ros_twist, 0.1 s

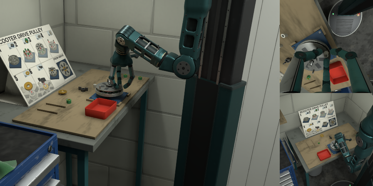R 154 -296 84, 0 0 -100, 49 87 0, 26, tips 0 -21 152, 18 10 152, -18 11 152. Base. Camera 1057 730 594, -66 -66 -37, -72 69 6

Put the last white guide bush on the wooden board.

twist: {linear: {x: 0.000, y: 0.000, z: 0.000}, angular: {x: 0.00, y: 0.00, z: 0.00}}
gripper: {position: 0.024}
thumb: {thumb_x: 0.000, thumb_y: 0.019, thumb_z: 0.000}
index: {index_x: -0.020, index_y: -0.011, index_z: 0.000}
middle: {middle_x: 0.020, middle_y: -0.011, middle_z: 0.000}
cmd_vel: {linear: {x: 0.000, y: 0.000}, angular: {z: 0.00}}
